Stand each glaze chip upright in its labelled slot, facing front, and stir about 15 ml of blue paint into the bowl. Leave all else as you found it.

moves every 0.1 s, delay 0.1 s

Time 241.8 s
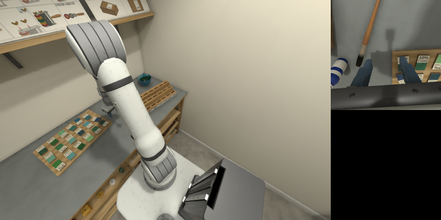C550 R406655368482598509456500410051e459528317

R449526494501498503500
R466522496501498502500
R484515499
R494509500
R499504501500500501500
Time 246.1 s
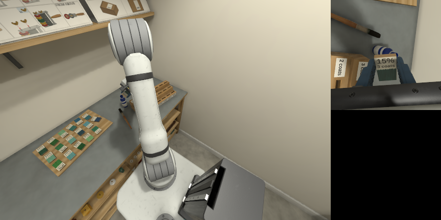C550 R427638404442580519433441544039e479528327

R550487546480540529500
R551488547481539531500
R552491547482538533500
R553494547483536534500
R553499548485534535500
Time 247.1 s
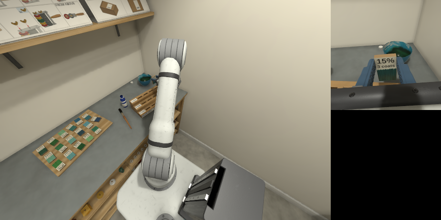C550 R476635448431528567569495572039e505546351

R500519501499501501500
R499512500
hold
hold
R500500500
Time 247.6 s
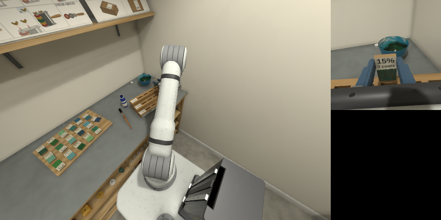C550 R477643450433526569572500570039e506552356

hold
hold
R500502500
R500504500
R501506501500501501500
R501506501
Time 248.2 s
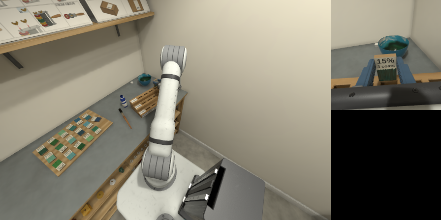C550 R477644450433526569572500570039e506552357

R500506501
R500505501
R500505500
R501506500
R501506500
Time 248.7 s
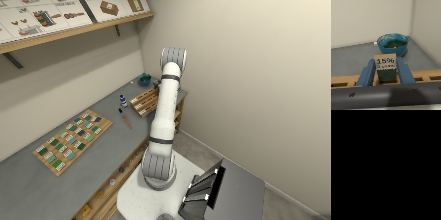C550 R477647450433526570572500569039e507555359

R500506500
R500506500
R500506500
R500506500
R500506500
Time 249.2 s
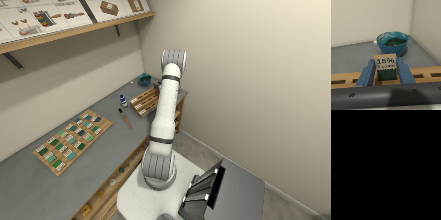C550 R478650451433525570572500569039e507557360

R500505499
R500506499
R500507500
R501506500
hold
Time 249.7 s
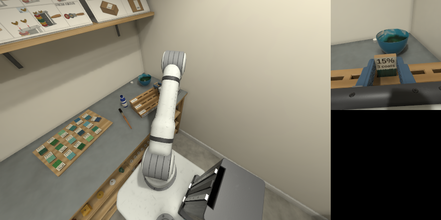C550 R477653450433525570572500569039e507559362

hold
R500500500500500500500
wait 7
R500500500500500500513
hold
hold
hold
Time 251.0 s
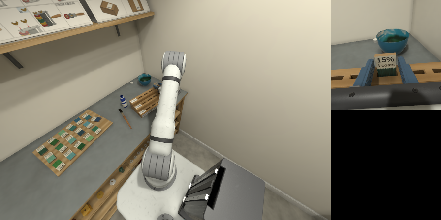C550 R477653450433525570572500569049e507560362

hold
R502498498
R504497496499500500500
R508492492
R510487488500500499500
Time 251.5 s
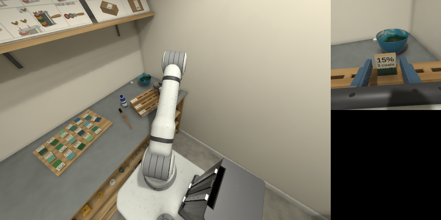C550 R478653449433525570572501569052e508559361

R504483485501497497500
R493480484502493494500
R475483476502486487500
R459488464503478479500
R449495454504471473500
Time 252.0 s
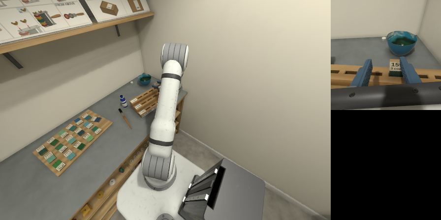C550 R474644440428533561562490578052e507550354

R446501451506467471500
R445506450508465471500
R445508450510463471500
R445510449512461471500
R445511450513460472500
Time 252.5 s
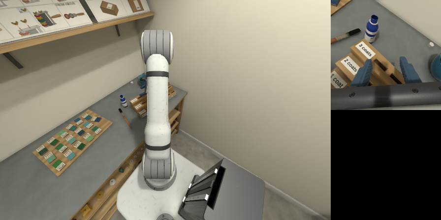C550 R447646415428565524495461592052e492537343

R445513450515458474500
R446513450517456476500
R447515450518455478500
R447515451519454479500
R446516451520453482500
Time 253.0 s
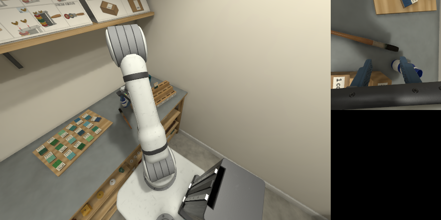C550 R419653389454589501420459544052e472532332

R446517451521452484500
R448519451521451487500
R448520451520451489500
R449522452519452491500
R450524454518454492500
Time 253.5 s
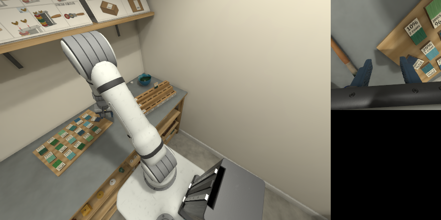C550 R392662365476597507413482454052e451533321

R459523462514462494500
R472521473509473497500
R485515486504485499500
R494510495502494500500
R498506499
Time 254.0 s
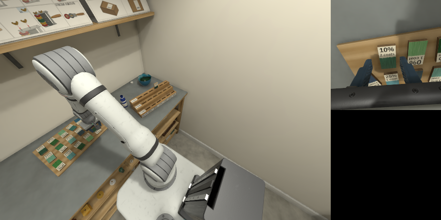C550 R377672350479597513446500416052e436540314

R500502500500500500500
R501500500
hold
hold
hold
R499506500
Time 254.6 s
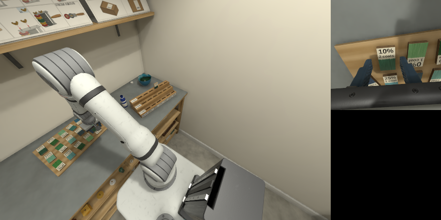C550 R377674350479597513447500415052e435541315

R499512499
R499517499
R499517499
R499513500500500501500
R500509500
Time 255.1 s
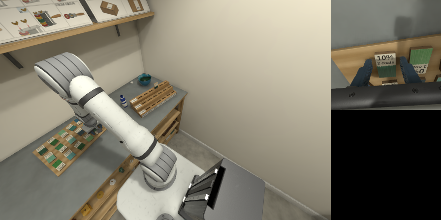C550 R376680350479597513447500415052e431544316

R501504500
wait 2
R500500500
R500500500500500500460
R500500500500500500460
R500500500500500500460
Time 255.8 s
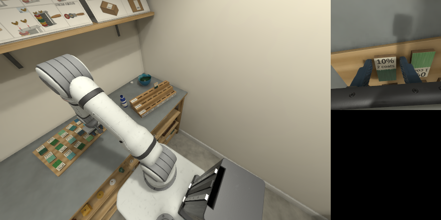C550 R376682350478597513447500415052e430546317

R500500500500500500460
R500499500500500500460
hold
hold
R500496500
R501490501500501500500
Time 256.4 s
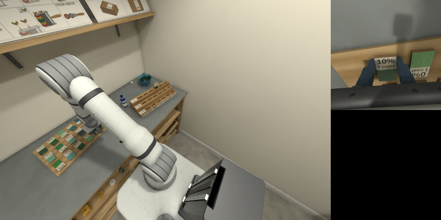C550 R376682350478597513447500415039e430546317

R505478504500505501500
R512467509498511503500
R526460521493523505500
R540459532487536506500
R549462540482544508500
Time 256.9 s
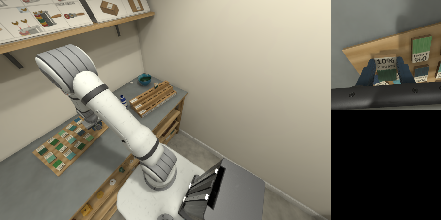C550 R381670354477596514433494426039e440538316

R552466543479548510500
R554471544477550512500
R554475544476550515500
R554478544476549518500
R554479545477548520500
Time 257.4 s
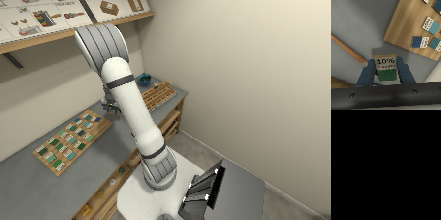C550 R407653375464593502407464507039e463529323

R554481545477548522500
R555483545478547525500
R556485546480546528500
R557487547482545530500
R557490547484544531500
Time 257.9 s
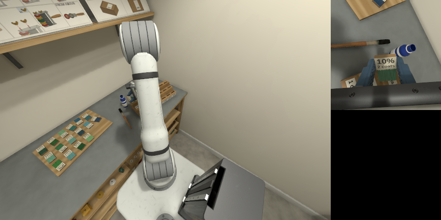C550 R435644398432572512467456583039e484530332

R558492548486543532500
R558497549489541533500
R557502547492539532500
R549511540494532526500
R537518530496524519500
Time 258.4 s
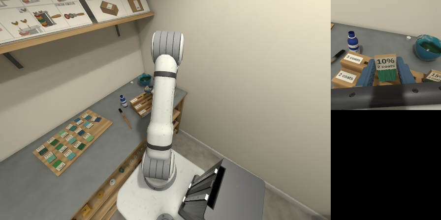C550 R465641422425537554553484584039e502539344

R520525517497514511500
R507528507498506505500
R499522501
R498513500
R499505500
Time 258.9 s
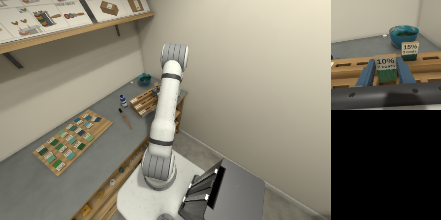C550 R476652431433526570572500569039e507551355

hold
hold
hold
R499501500
R499503500
R499505500
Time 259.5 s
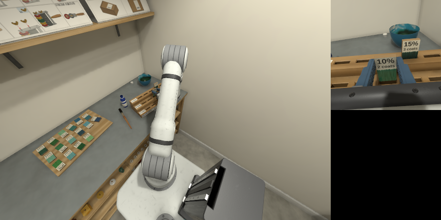C550 R475653431433526570572500569039e507552356

R499505500499500500500
R499505500
R500505500
R500506500
R501506500
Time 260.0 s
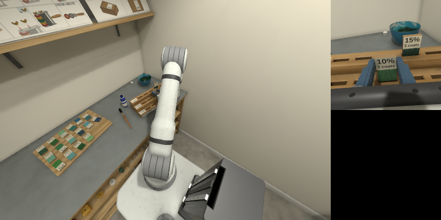C550 R475656431433527569572500569039e507553357

R500505500
R500505500
R500505500
R500506500
R500506499
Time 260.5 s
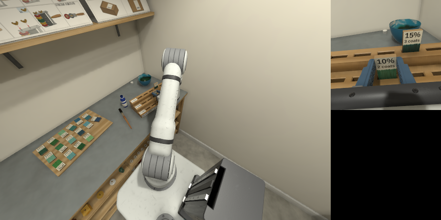C550 R475659431433527569572501569039e508556359

R500506499
R500504500
hold
hold
R500500500500500500500
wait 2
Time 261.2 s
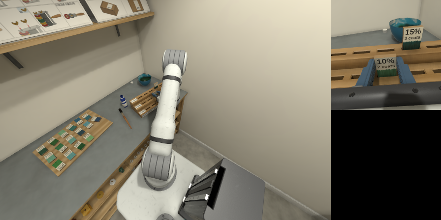C550 R475660431433526570572500569039e508557360

hold
R500500500500500500510
hold
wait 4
R501499499
R503498497
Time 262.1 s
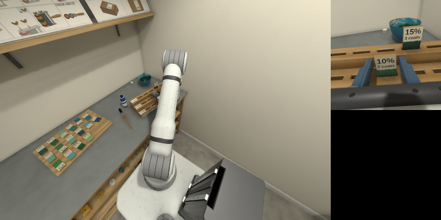C550 R475661431433526570572500569049e508557360

R507494493
R510489490
R507483488499499501500
R496479489498496502500
R480475489496490505500
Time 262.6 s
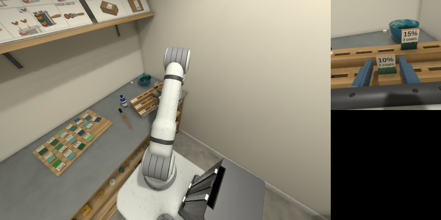C550 R478657427433526569572501569049e510553357

R460475484491481508500
R446477479485474509500
R438481475480469506500
R435486473478467501500
R434490473478466495500
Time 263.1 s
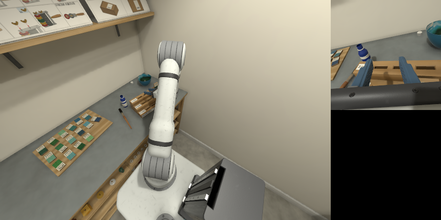C550 R458645418411528537544524587049e503547353

R433494472479466488500
R433497472481467481500
R433499472484469475500
R433501472488472471500
R434504472493475467500
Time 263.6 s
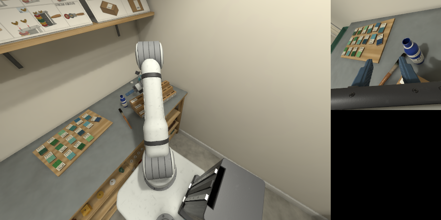C550 R424642404419551472502551586049e481548354

R434507473498479463500
R435509473504483462500
R435512473510487462500
R436517473516491463500
R438522474520495466500
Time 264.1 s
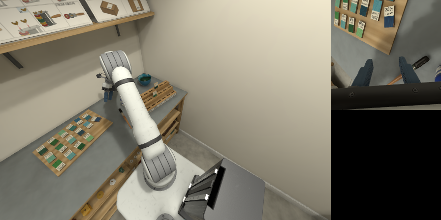C550 R390646391478585452506550586049e448556348

R441528475523498470500
R447536478524500475500
R456542481522500480500
R471543488515501487500
R485537494508501493500
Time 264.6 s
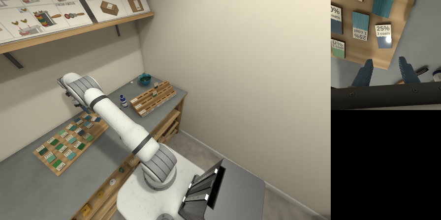C550 R362661379527595487518508598049e417577335

R495525499503500497500
R499514499501500499500
hold
R501501500
hold
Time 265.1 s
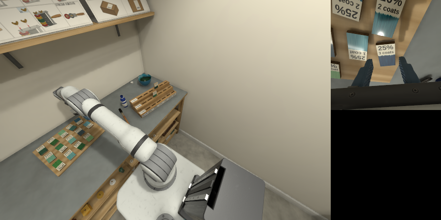C550 R357673377534594494519500598049e411588333

hold
R499506501
R499513502500499500500
R499519502
R499519501500499500500
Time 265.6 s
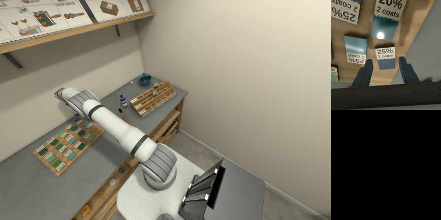C550 R357676378534594494518500598049e411590333

R499514501
R499509500
R500504500
hold
hold
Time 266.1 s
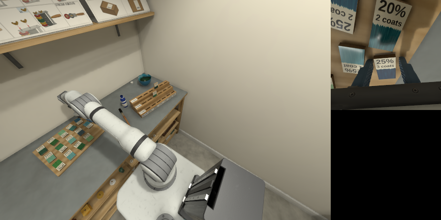C550 R357682378534594494517500598049e410594334

hold
R500500500500500500460
R500500500500500500460
R500500500500500500460
R500500500500500500460
R501500500500500500490
R501500500500500500490
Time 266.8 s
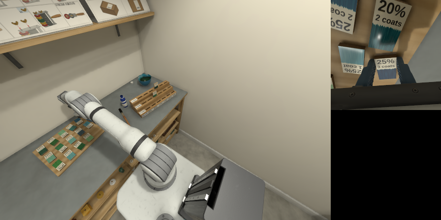C550 R357682378534594494517500598039e410595334

R500497500500500500490
R500493500
R502483501499500501500
R506469503498500503500
R516456511496502506500
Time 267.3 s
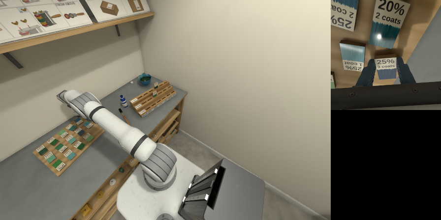C550 R357679378534594494517500598039e410592334

R530449519491503510500
R543450528488505514500
R550454533487506518500
R554460536487507520500
R557464537489508521500
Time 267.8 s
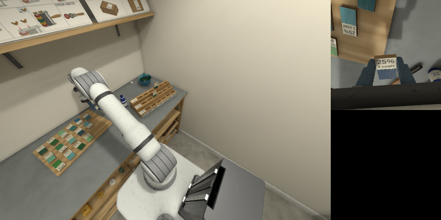C550 R373656389513597478521519596039e428568341

R559469538492509523500
R559471538495509524500
R560473539498510524500
R560476540501512524500
R561479540504513524500
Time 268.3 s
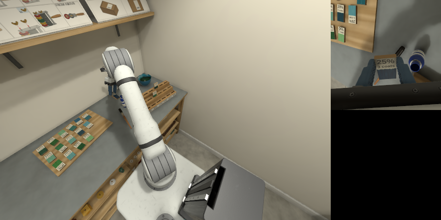C550 R402640408470590467523540589039e458552350

R562480540507514523500
R562481540510514521500
R562484541512515520500
R562486541514515518500
R563489541516516516500
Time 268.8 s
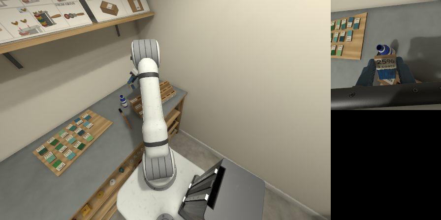C550 R434630429432572491529538588039e483546352

R563490541518517514500
R563492541518517512500
R563496541519517509500
R563500542519518506500
R563505541519518504500
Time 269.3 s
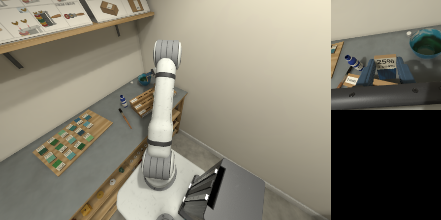C550 R466625450420551532547520586039e502547353

R561511540517518502500
R554521536514516501500
R543530529510513500500
R528535520505509500500
R514536510
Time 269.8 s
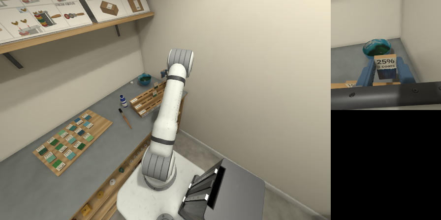C550 R495633468432535565569501572039e514557359

R503529503500502500500
R499519500
R498509500
R499503500
hold
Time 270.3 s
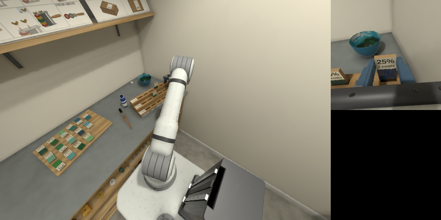C550 R499646471435534568573500569039e517565363

hold
hold
R500501500
R500503501500500501500
R500505501
R500506500
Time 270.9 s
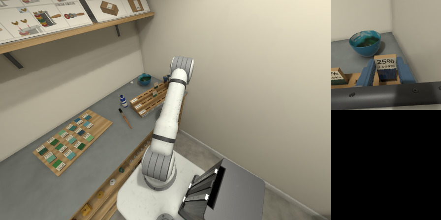C550 R499647471435534568572500569039e517566364

R500506500
R500506500
R500506500
R500505500501500500500
R500505500
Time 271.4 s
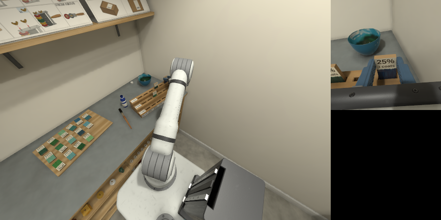C550 R499650471435534568572500569039e517568365

R500506500
R500506500
R500506500
R500505500
R500504500
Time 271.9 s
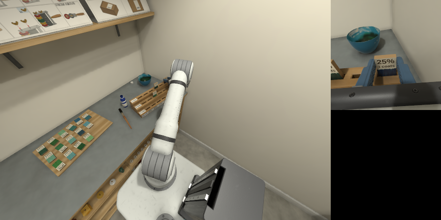C550 R499653471435533568572500569039e517570366

hold
hold
R500500500500500500500
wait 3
R500500500500500500513
hold
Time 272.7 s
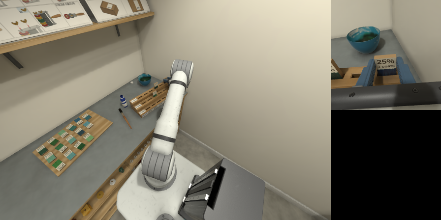C550 R499653471435533569573500569039e517571366

hold
hold
hold
R503498497
R506494494499500500500
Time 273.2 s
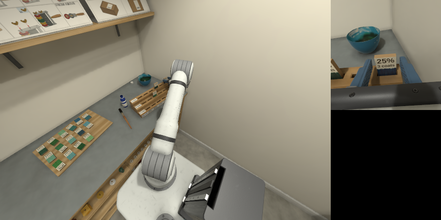C550 R499653471435533569573500569052e517571366

R509487490499500499500
R506482487500499498500
R495479485502496495500
R479478481502492490500
R459481472503485483500
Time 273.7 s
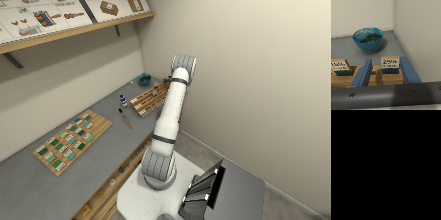C550 R500645465434535567570496571052e518563362

R445485461503479478500
R438492456504476475500
R437496455506474474500
R436500455507471475500
R436502455508470476500
